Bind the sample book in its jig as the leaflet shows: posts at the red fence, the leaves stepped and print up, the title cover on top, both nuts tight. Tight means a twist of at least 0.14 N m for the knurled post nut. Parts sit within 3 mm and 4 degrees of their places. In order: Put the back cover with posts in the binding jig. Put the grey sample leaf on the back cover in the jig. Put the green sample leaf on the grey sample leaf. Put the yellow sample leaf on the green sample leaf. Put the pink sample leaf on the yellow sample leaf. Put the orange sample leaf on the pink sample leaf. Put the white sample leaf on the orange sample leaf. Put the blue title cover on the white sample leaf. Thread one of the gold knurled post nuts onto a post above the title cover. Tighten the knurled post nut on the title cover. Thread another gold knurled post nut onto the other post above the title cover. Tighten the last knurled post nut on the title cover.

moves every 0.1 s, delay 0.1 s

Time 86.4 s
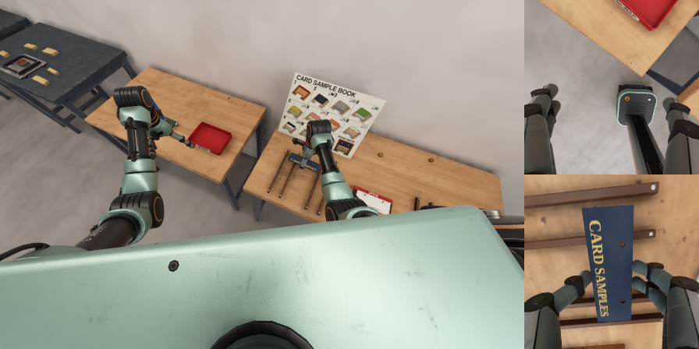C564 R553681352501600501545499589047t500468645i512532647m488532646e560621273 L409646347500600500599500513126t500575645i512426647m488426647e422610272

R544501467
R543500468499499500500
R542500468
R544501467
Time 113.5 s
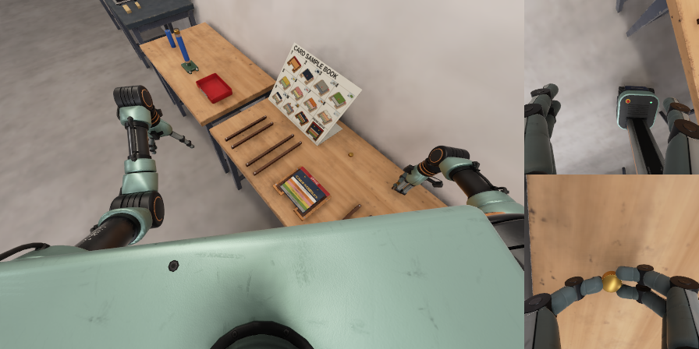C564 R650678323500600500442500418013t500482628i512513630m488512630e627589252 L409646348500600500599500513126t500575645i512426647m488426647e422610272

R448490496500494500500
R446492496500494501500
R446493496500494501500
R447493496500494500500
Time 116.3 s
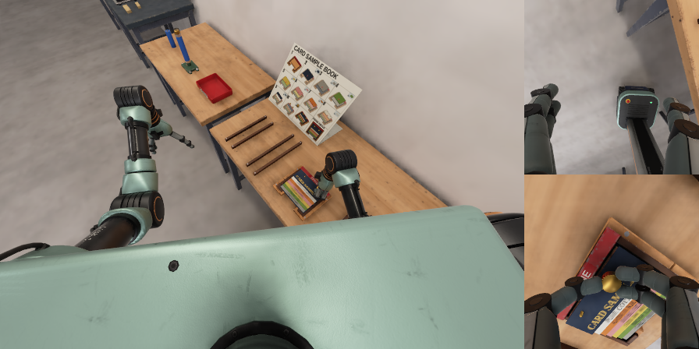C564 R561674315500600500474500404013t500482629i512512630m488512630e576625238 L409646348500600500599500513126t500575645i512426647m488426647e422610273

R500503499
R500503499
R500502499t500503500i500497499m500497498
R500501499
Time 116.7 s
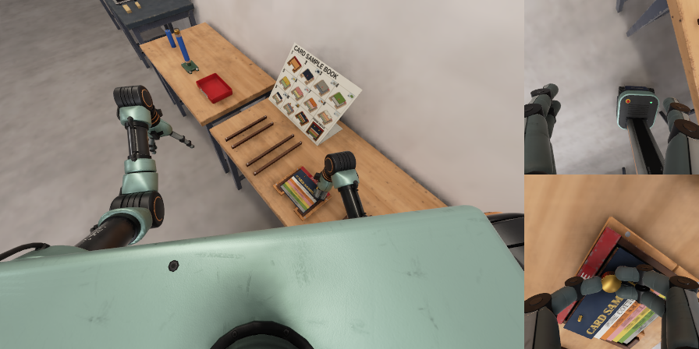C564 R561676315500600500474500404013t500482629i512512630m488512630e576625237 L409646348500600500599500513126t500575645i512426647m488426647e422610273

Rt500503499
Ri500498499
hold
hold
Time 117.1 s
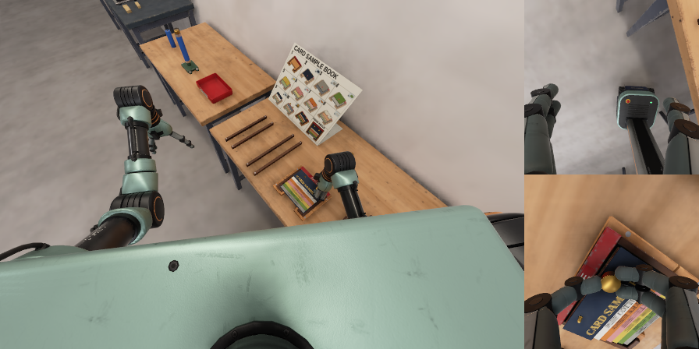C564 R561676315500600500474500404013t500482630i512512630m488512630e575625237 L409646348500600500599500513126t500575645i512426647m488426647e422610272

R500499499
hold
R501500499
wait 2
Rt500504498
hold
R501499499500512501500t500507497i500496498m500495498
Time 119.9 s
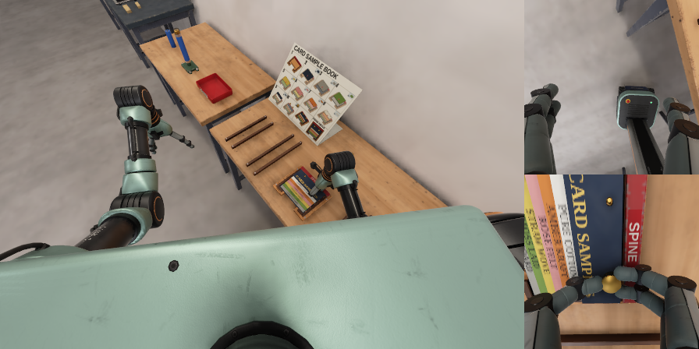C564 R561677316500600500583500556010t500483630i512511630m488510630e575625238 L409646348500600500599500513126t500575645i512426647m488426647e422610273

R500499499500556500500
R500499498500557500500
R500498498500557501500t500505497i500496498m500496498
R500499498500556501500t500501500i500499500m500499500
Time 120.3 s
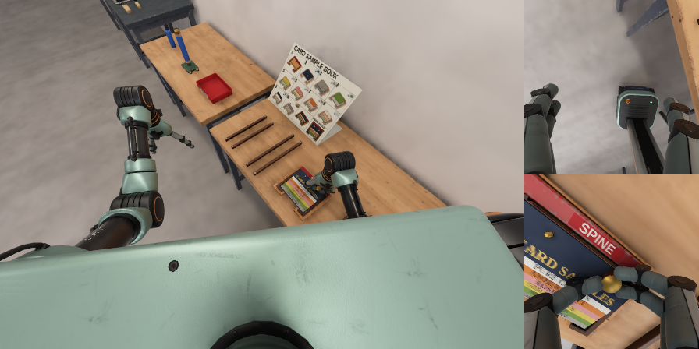C564 R561677316500600500596500473010t500483630i512511630m488510630e575625238 L409646348500600500599500513126t500575645i512426647m488426647e422610272

R501499499500538500500t500499500i500501500m500501500
R501498499500494499500t500498500i500503500m500503500
R500498500500459499500t500497499i500504499m500504499
R500498500500445500500t500494500i500509500m500509500
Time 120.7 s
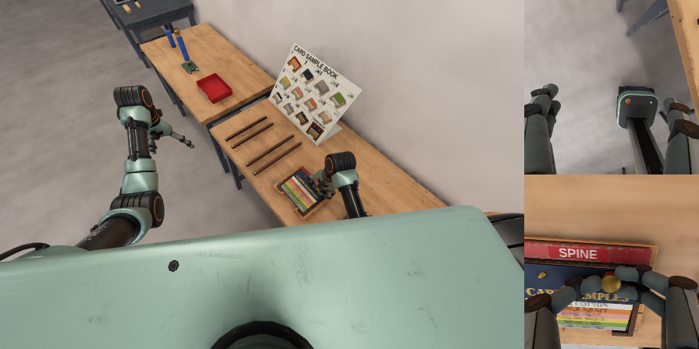C564 R561677316500600500576500435015t500480630i512512631m488512631e576625238 L409646348500600500599500513126t500575645i512426647m488426647e422610273

R500498500500444501500t500495499i500508500m500510500
R500498499501444500500t500499499m500507500
R500498499501444500500m500502500
R499498499500444500500t500502500
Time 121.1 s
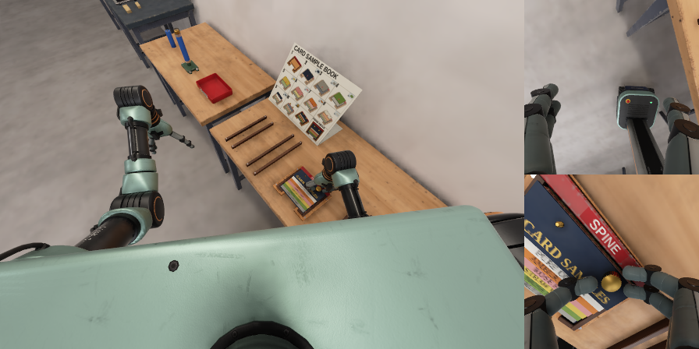C564 R561676316500600500599500513029t500476629i512521631m488522630e576625238 L409646348500600500599500513126t500575645i512426647m488426647e422610272

R499499500500443500500
R499499499500444500500
R500499499500444500500
R500499499500443500500
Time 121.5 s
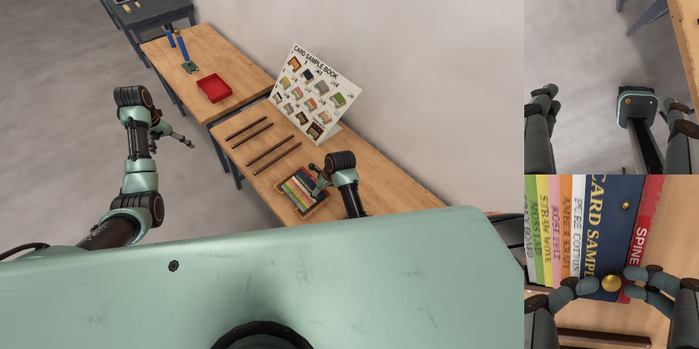C564 R561676316500600500556500583027t500477629i512522631m488522630e576625238 L409646348500600500599500513126t500575645i512426647m488426647e422610273

R500499498500445500500
R500499498501445500500
R500499498501444500500
R500499499500443500500
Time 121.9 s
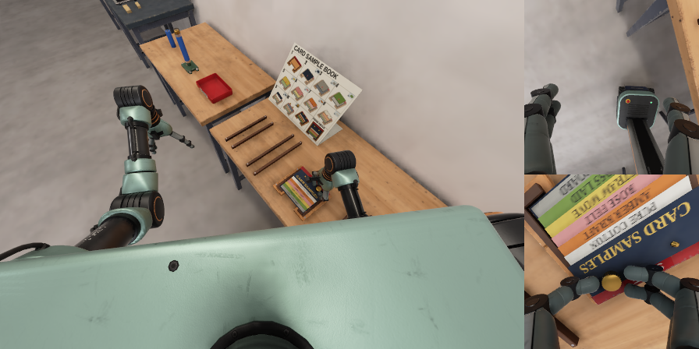C564 R561676316500600500485500599027t500478629i512522631m488522630e576625237 L409646348500600500599500513126t500575645i512426647m488426647e422610273

R500499499500444499500
R501500499500443499500
R501500499500444500500
R501499499500444500500
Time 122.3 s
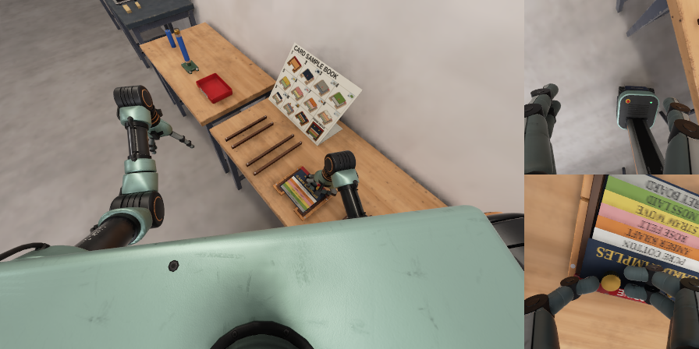C564 R561676316500600500410500543027t500478629i512522631m488522630e575625237 L409646348500600500599500513126t500575645i512426647m488426647e422610273

R500499499500445500500
R500500499500444500500t500505500i500495500m500495500
R500500500500444500500
R500500500501443500500i500495500m500495500
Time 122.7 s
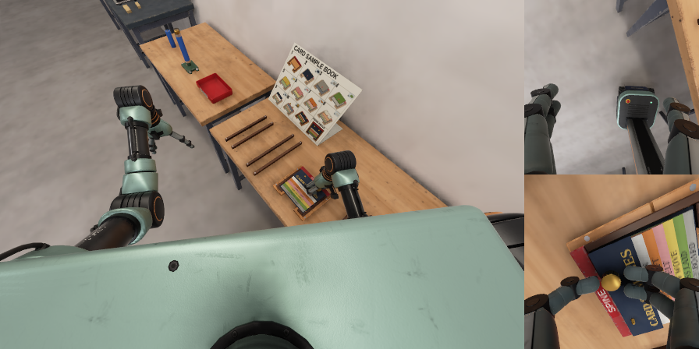C564 R561676316500600500408500462025t500479629i512521631m488521630e576625238 L409646348500600500599500513126t500575645i512426647m488426647e422610273

R500500499501443500500t500498500i500495500m500495500
R500500498500449500500i500495500m500495500
R500500499500469500500t500501498i500499499m500499499
Rt500509496i500495497m500496497
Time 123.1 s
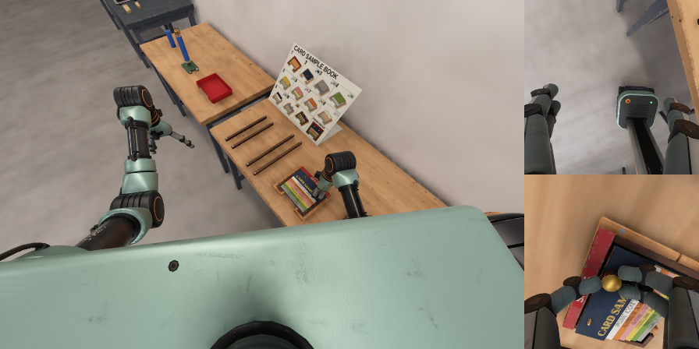C564 R561676316500600500458500409018t500480630i512515631m488515630e576625237 L409646348500600500599500513126t500575645i512426647m488426647e422610272

Rt500512495i500493496m500494496
R500499499500500500500t500509496m500494497
Rt500509496i500492496m500492497
R500499499500505500500t500510496i500491496
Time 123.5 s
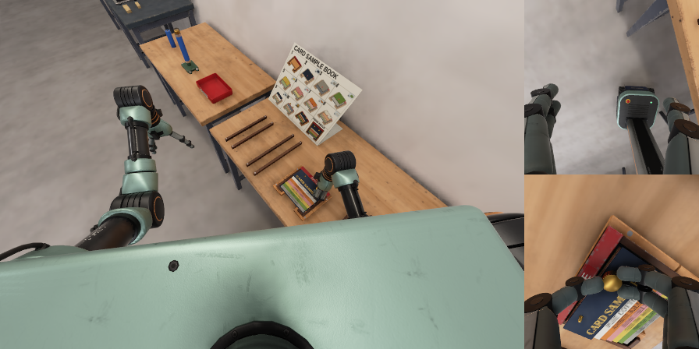C564 R561676316499600500474500403014t500483628i512514630m488514629e576625238 L409646348500600500599500513126t500575645i512426647m488426647e422610272

R500499499500526500500t500510495
R500499499500546500500
R500499499500554500500
R500499499500557499500
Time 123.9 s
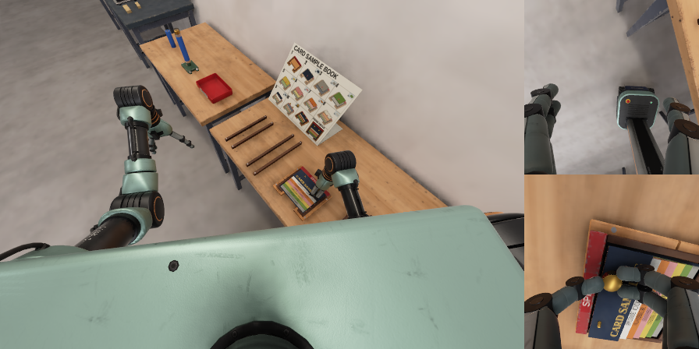C564 R561676316499600500433499426013t500483629i512514630m488514630e576625238 L409646348500600500599500513126t500575645i512426647m488426647e422610273

R500499498500557499500t500509495i500492496
R500499499501557500500
R500500499500556500500t500508496i500493496m500493497
R500499498500557500500
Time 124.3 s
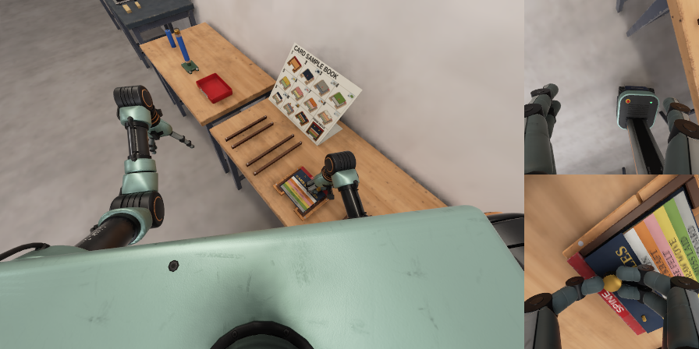C564 R561676316500600500400500491013t500483629i512513630m488514630e576625237 L409646348500600500599500513126t500575645i512426647m488426647e422610272

R500499498500557500500
R500500499500556500500
R500499499500557500500
R500499498500556500500
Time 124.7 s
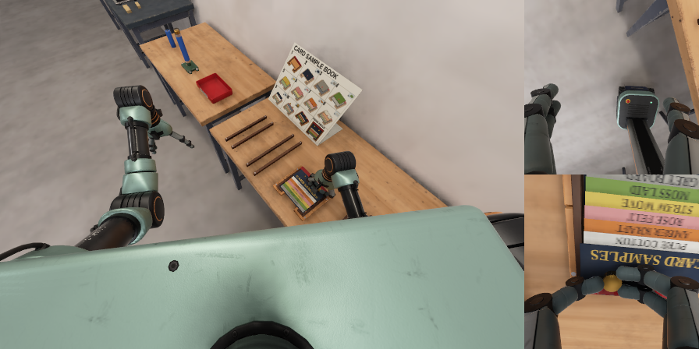C564 R561676316500600500435499576013t500483629i512513630m488514630e576625237 L409646348500600500599500513126t500575645i512426647m488426647e422610273

R500500499500557500500
R500500499499556500500
R500499499500557501500
R500499499500555501500
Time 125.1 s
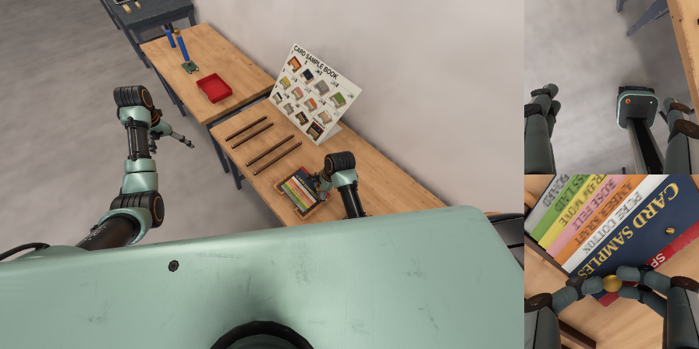C564 R561676316500600500515500599013t500483629i512513630m488514630e575625237 L409646348500600500599500513126t500575645i512426647m488426647e422610273

R500499499500557500500
R500499499499556500500
R500499499500556500500
R500500499500556500500
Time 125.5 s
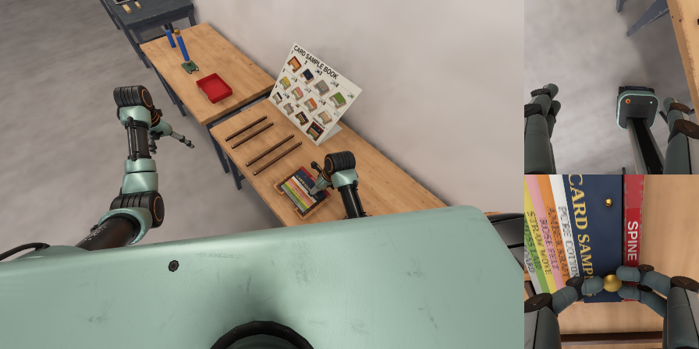C564 R561676316500600500584500554013t500483629i512513631m488514630e575625237 L409646348500600500599500513126t500575645i512426647m488426647e422610272

R500500499500557501500
R500499499500557501500
R500499499500557500500t500505498i500495498m500495498
R500500499500556500500t500502499i500498499m500498499
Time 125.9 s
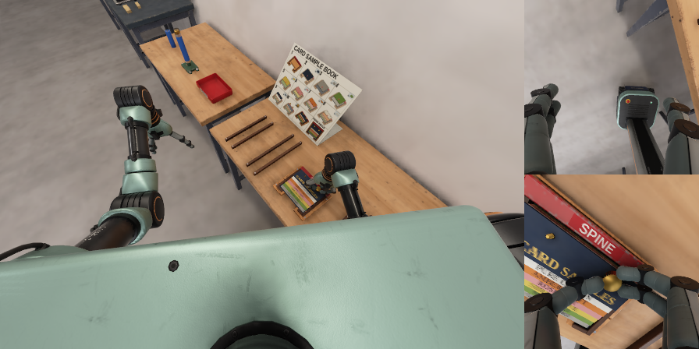C564 R561676316500600500598500481014t500483629i512513631m488514630e576625238 L409646348500600500599500513126t500575645i512426647m488426647e422610273

R500500499500551500500t500499500i500501500m500501500
R500499499500513500500t500498500i500502500m500502500
R500498499501469500500t500497500i500504500m500504500
R500498499501448500500t500496500i500505500m500505500
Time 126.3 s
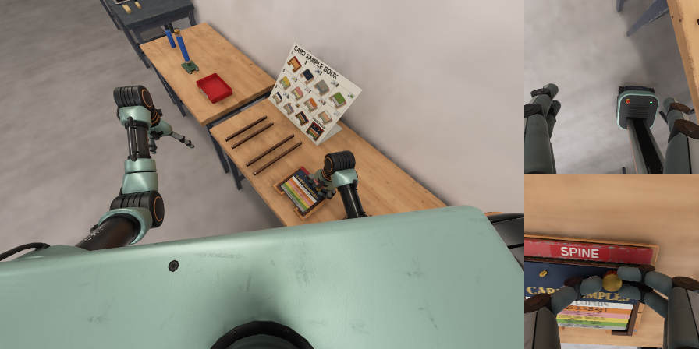C564 R561676316500600500577500436017t500481629i512515631m488515630e575625238 L409646348500600500599500513126t500575645i512426647m488426647e422610273

R500498498500444500500t500496500i500506500m500505500
R500498499500444500500t500498500
R500498499500444500500
R500498499500443500500
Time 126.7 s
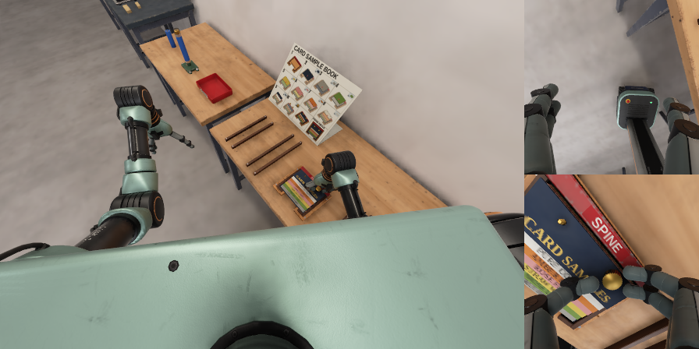C564 R561676316500600500599500514026t500477629i512521631m488521630e575625237 L409646348500600500599500513126t500575645i512426647m488426647e422610273

R500499499500443500500
R500499499500444500500
R500499499500444500500
R500499499501444500500
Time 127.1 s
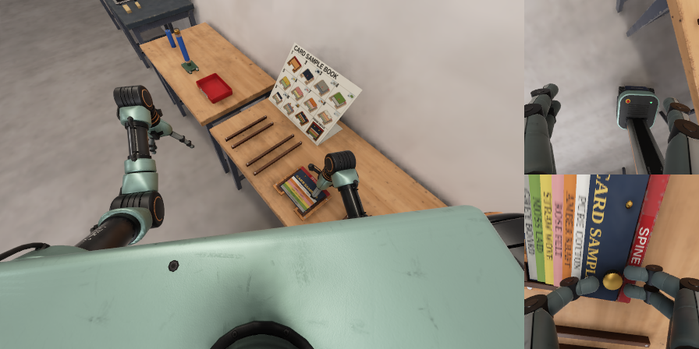C564 R561676316500600500562500578027t500477629i512521631m488521630e575625238 L409646348500600500599500513126t500575645i512426647m488426647e422610273

R501500499501443500500
R501500499500443500500
R501499499500444500500
R500499499500443500500
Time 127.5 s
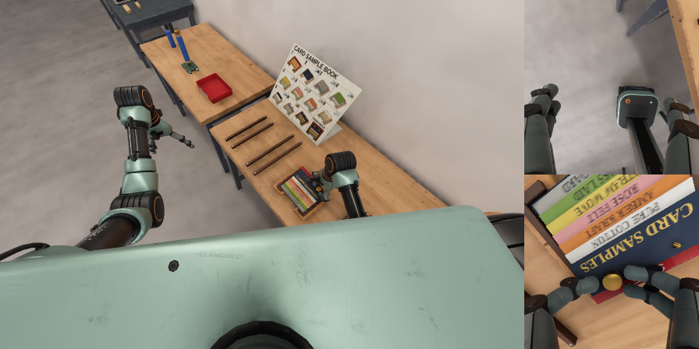C564 R561676316500600500472499596027t500477629i512522631m488521630e576625237 L409646348500600500599500513126t500575645i512426647m488426647e422610273

R500499499500444499500
R500499500500443499500
R500499500500444500500
R500499499500443500500
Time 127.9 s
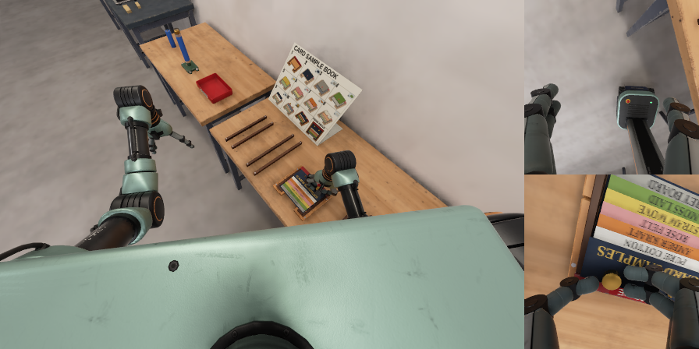C564 R561676316500600500414500552027t500477629i512522631m488521630e576625238 L409646348500600500599500513126t500575645i512426647m488426647e422610273

R501500499500444500500
R500500499500444500500t500505500i500496500m500497500
R500500499501444500500t500507500i500495500m500495500
R500500499501444500500i500495500
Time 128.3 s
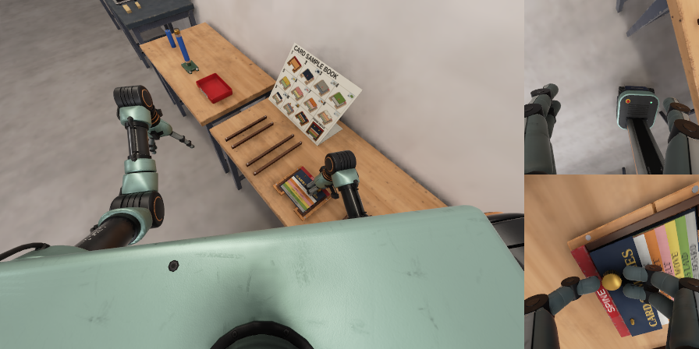C564 R561676316500600500409500459023t500480629i512520631m488520630e576625238 L409646348500600500599500513126t500575645i512426647m488426647e422610273

R500500499500444500500t500499500i500495500m500495500
R499500499500445500500i500498500m500498500
R499500499500460500500t500502498i500498498m500498499
R500500499500483499500t500508496i500495497m500496497
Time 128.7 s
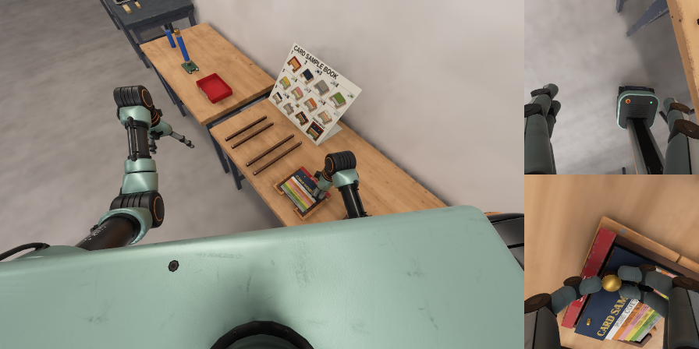C564 R561676316499600500467500406018t500480630i512515631m488515630e576625238 L409646348500600500599500513126t500575645i512426647m488426647e422610273

Rt500511494i500493496m500493496
Rt500506497i500496498m500496498
hold
R500499498500517500500
R500499498500540500500
